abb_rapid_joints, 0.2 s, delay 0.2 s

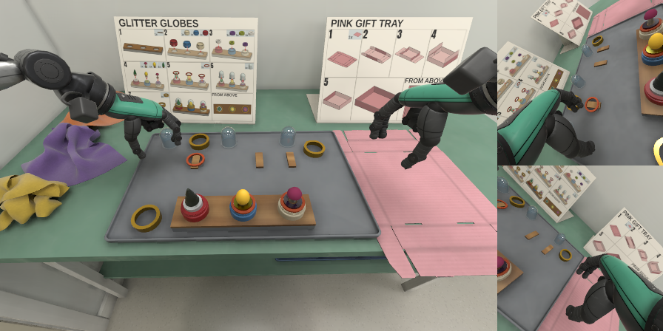R joints 146 85 -117 134 -100 70 -139, 450 -253 173, -1 1 -100, 98 18 -1, 61, tips 15 9 124, 24 85 125, 6 85 126, -10 40 66, -21 39 59. L joints 125 65 -116 106 107 -47 -16, 537 205 96, 0 1 -100, -63 77 1, 65, tips 15 -7 124, 24 -87 125, 6 -87 126, -10 -41 65, -21 -39 59. Torso joints 175. Base. Head 0 35. Camera 179 -1 417, 68 0 -74, 0 -100 0
T_ROB_R: MoveAbsJ [145.5,85.4,-117.4,133.6,-99.5,70.1,-139.3], vmax, fine, tool0;
T_ROB_R: g_MoveTo 61.0;
T_ROB_R: Set_thumb [14.6,8.6,124.2];
T_ROB_R: Set_index [24.2,84.7,125.1];
T_ROB_R: Set_middle [6.4,84.6,125.5];
T_ROB_R: Set_ring [-9.8,39.8,65.8];
T_ROB_R: Set_little [-21.4,38.9,59.2];
T_ROB_L: MoveAbsJ [125.4,65.0,-116.4,106.5,107.4,-46.8,-16.3], vmax, fine, tool0;
T_ROB_L: g_MoveTo 65.4;
T_ROB_L: Set_thumb [14.7,-6.7,124.4];
T_ROB_L: Set_index [23.9,-87.4,125.5];
T_ROB_L: Set_middle [6.0,-86.8,125.6];
T_ROB_L: Set_ring [-9.8,-40.7,65.5];
T_ROB_L: Set_little [-21.3,-39.3,59.3];
Set_torso [175.0];
Set_base [0.0,0.0,0.0];
Set_head [-0.1,35.1];

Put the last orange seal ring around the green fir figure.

T_ROB_R: MoveAbsJ [144.5,87.1,-117.8,133.5,-100.5,69.0,-141.5], vmax, fine, tool0;
T_ROB_R: g_MoveTo 61.3;
T_ROB_R: Set_thumb [14.6,8.7,124.2];
T_ROB_R: Set_index [24.2,84.0,125.1];
T_ROB_R: Set_middle [6.4,84.8,125.6];
T_ROB_R: Set_ring [-9.8,39.6,65.1];
T_ROB_R: Set_little [-21.2,38.9,59.3];
T_ROB_L: MoveAbsJ [113.9,51.1,-111.5,94.1,115.9,-44.0,-33.1], vmax, fine, tool0;
T_ROB_L: g_MoveTo 65.2;
T_ROB_L: Set_thumb [14.8,-7.5,124.4];
T_ROB_L: Set_index [23.8,-87.7,125.4];
T_ROB_L: Set_middle [6.0,-86.9,125.6];
T_ROB_L: Set_ring [-9.8,-40.6,65.6];
T_ROB_L: Set_little [-21.1,-39.3,58.7];
Set_base [0.1,-0.2,0.0];
Set_head [-0.2,35.2];
